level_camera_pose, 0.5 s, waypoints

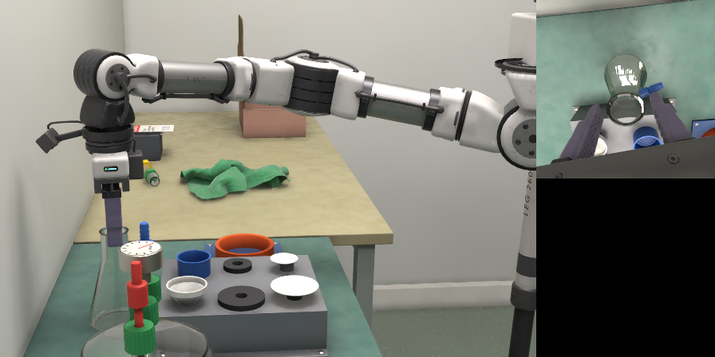R -220 383 1029, 0 100 0, -22 0 98, 56. Camera 1310, 0 29 96, 100 0 0
R445596507500600500478500598056

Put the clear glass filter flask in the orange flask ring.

R445596507500600500478500598036
